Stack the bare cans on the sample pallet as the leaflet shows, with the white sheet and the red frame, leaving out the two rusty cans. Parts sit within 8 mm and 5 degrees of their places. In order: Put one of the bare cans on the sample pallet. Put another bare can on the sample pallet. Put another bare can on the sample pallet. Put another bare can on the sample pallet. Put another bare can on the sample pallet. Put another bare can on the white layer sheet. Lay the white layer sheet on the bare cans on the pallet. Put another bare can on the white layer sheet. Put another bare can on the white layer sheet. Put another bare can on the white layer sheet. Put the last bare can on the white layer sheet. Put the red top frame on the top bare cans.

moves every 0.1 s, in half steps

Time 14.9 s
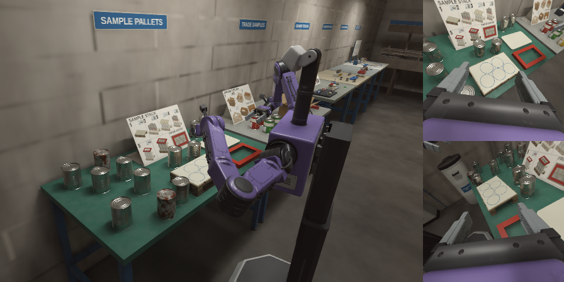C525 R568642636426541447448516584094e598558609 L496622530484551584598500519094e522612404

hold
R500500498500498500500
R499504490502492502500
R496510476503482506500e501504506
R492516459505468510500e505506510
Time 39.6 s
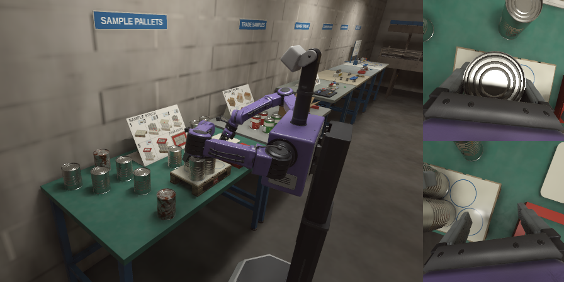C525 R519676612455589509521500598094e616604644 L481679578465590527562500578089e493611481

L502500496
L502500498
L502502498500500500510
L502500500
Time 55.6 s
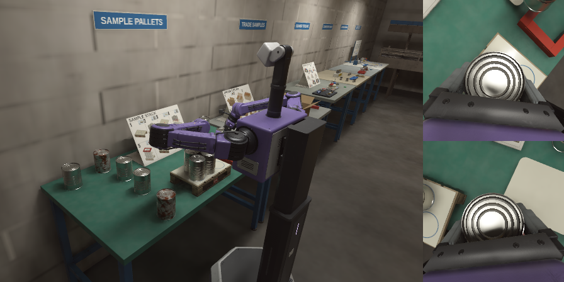C525 R525676648454589505512500599090e632611654 L498679596507589545599500485094e456613498

hold
hold
R500496496 L500498496
R500492482 L499482490
R499488462500498500500 L498462480
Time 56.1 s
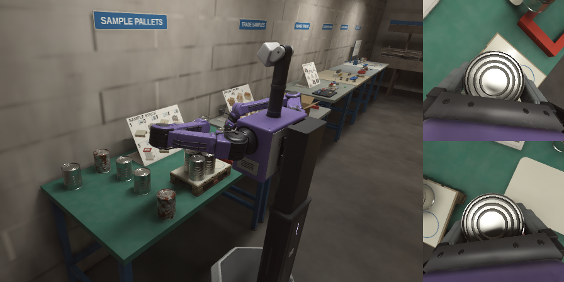C525 R525676647454589505512500599090e632611654 L498679596507589545599500485094e456612498

R498484432500490500500 L495436467e502478460
R498482407500480500500e482496502 L494420457
R496482389500468500500 L486420457500496500500
R497484379500462500500 L475432460500490500500
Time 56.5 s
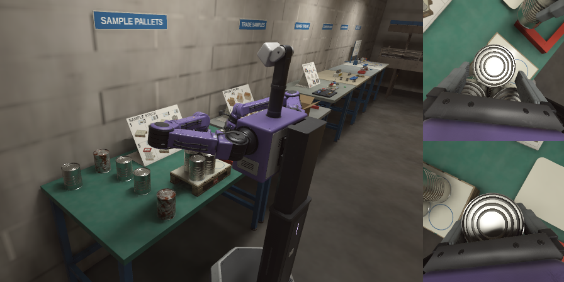C525 R524674633454589501502500600090e629610654 L496667590507589546599500486094e456608489

R495486375500460500500 L449450461498480500500
R495490371500458500500 L419464463498472500500
R495492373500460500500e437488506 L393478462498462500500
R495494379500464500500e435490506 L377490463500458500500
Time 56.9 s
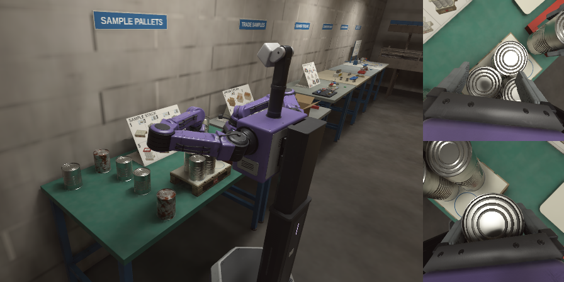C525 R523673611455589490477500597090e620607655 L484659583500589546600500501094e458606478

R495494393498472500500e434494502 L374498467500456500500
R496496411498480500500 L374504471500454500500
R496496433 L378506475500454502500
R496496451500494502500 L378510477500454502500
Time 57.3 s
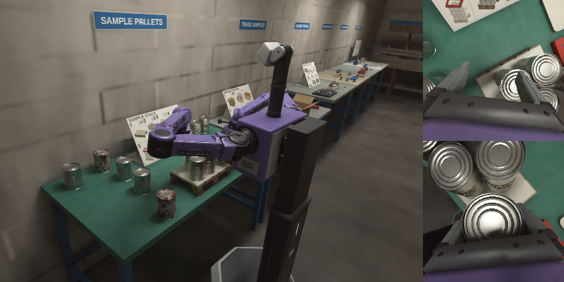C525 R522673594457589483464500593090e609606656 L462659578488589544596499528094e460608470

R498496472 L379514479500454502500
L381516481500454500500e498512502
R502496498500500500500 L383522484500454500500
L383526484500454502500
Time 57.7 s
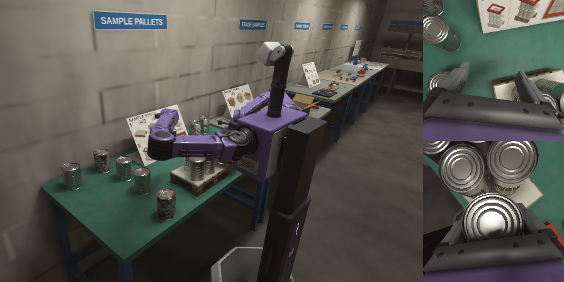C525 R522672591457588483463500593090e606605655 L441662574477589539585499553094e460609469

L381532483500456502500
L381534481500456502500
L381536481500456502500
R500496500 L383538480500456502500
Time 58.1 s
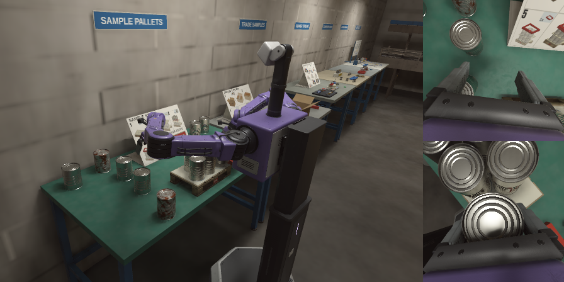C525 R522673591457589483463500593090e606604655 L420668571467589531567500574094e459610473

L393536483500462502500
L407534484500468500500
L429526490500476502500e493512530
L448520493500482502500
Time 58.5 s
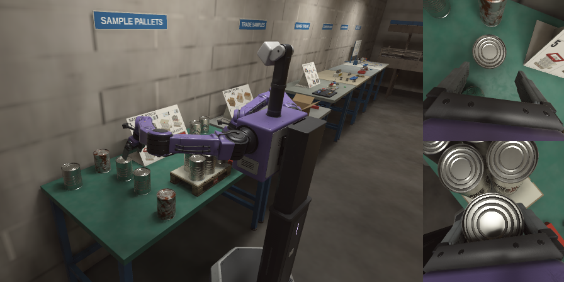C525 R522673591457589483463500593090e606604655 L404674569462589524552500585094e457611480

L472512498
hold
hold
hold
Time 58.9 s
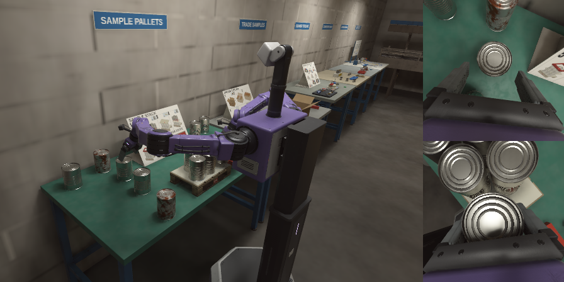C525 R522673591457589483463500593090e606605655 L399676568459589521547500588094e457612481

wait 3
R500498500
hold
hold
R502496500
hold
hold
R490508497 L493518505
